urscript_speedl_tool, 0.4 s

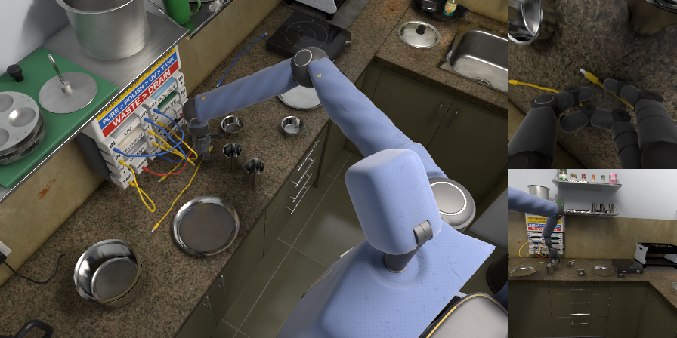R -202 1471 1080, -3 95 31, 2 31 -95, 0, tips 0 -10 169, 15 28 178, -15 -26 119. Base. Camera 1502, 0 83 55, 100 0 0

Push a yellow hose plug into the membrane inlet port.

speedl(in_tool([-0.021, -0.034, -0.004, 0.00, 0.00, 0.00]), a=5)
rq_move(255)
set_thumb([0.000, 0.000, 0.000])
set_index([0.000, 0.003, 0.002])
set_middle([0.000, 0.000, 0.000])
set_base([0.000, 0.000, 0.000])
